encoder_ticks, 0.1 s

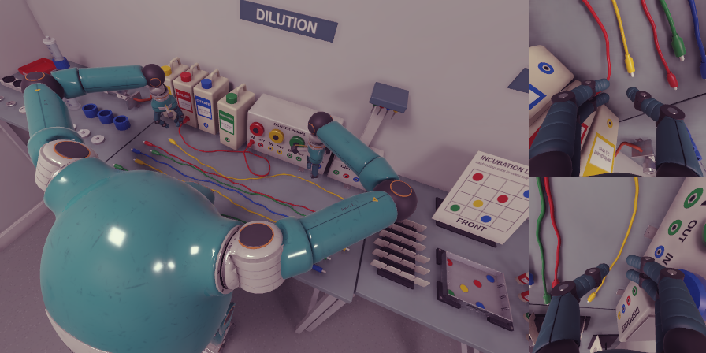R joints 87 67 -70 101 83 -86 33, 515 -252 93, 15 -8 -98, 92 37 11, 23, tips 0 -21 146, 12 20 147, -12 20 147. L joints 74 81 -60 107 83 -82 7, 484 346 93, 18 6 -98, -78 61 -10, 23, tips 0 21 146, 12 -19 147, -12 -20 147. Torso joints 470. Base. Camera -150 -293 784, 61 20 -76, 41 -91 8
3035,2806,1250,3202,2988,1074,2423,23,0,-21,146,12,20,147,-12,20,147,2888,2974,1370,3270,2998,1112,2123,23,0,21,146,12,-19,147,-12,-20,147,470,0,0,2048

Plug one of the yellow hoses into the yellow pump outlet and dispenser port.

3017,2851,1257,3170,3006,1053,2472,23,0,-21,145,12,20,147,-12,20,147,2881,2975,1369,3290,2996,1095,2243,23,0,22,145,12,-19,147,-12,-19,147,471,0,0,2048
